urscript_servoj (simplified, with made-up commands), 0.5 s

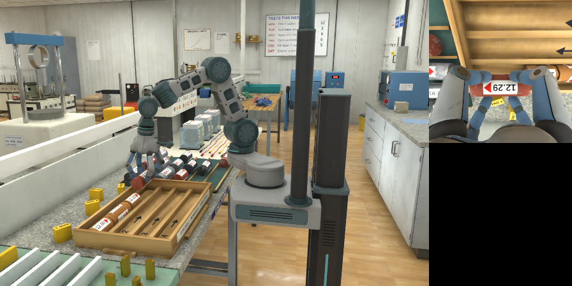R joints 47 -82 16 106 7 52 -15, 511 79 104, 12 -1 -99, 71 70 8, 54, tips 0 -36 155, 37 0 156, 0 37 156, -38 0 156. Torso joints 552. Base. Camera -46 1262 537, 22 -94 -24, -97 -23 -1
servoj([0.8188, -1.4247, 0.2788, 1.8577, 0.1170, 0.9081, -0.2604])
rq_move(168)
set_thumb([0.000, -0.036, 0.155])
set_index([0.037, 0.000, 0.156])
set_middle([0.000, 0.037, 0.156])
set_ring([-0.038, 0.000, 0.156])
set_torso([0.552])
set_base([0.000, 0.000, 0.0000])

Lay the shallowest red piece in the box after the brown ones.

servoj([0.8214, -1.4404, 0.3252, 1.9051, 0.1138, 0.8045, -0.2366])
rq_move(192)
set_thumb([0.000, -0.014, 0.146])
set_index([0.000, 0.000, 0.137])
set_middle([0.000, 0.001, 0.138])
set_ring([0.000, 0.000, 0.137])
set_base([0.000, 0.000, 0.0002])
